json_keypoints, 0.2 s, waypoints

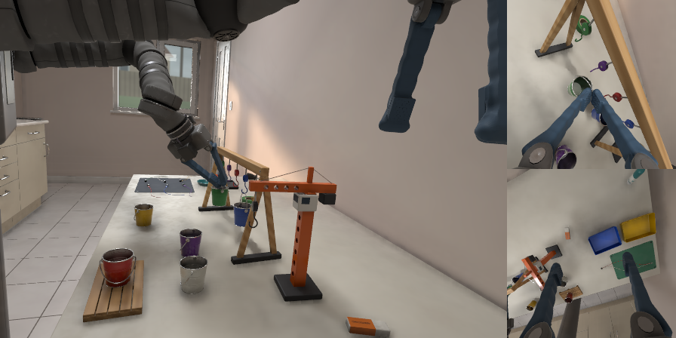R 451 -652 1120, 0 0 -100, -52 -85 0, 124. L 536 -114 935, 66 -2 -75, 51 -72 47, 0. Camera 151 -777 1114, 59 79 -18, 81 -58 8
{"right": {"points": [450.8, -652.3, 1240.1, 488.5, -591.1, 1120.0, 413.1, -713.8, 1120.2]}, "left": {"points": [456.7, -112.0, 1024.3, 541.5, -121.6, 939.4, 531.2, -107.0, 929.8]}}

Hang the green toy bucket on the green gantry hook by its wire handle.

{"right": {"points": [450.7, -652.2, 1240.2, 488.4, -591.1, 1120.0, 413.0, -713.7, 1120.3]}, "left": {"points": [470.0, -57.7, 1025.5, 553.6, -68.7, 939.5, 543.3, -54.5, 929.9]}}
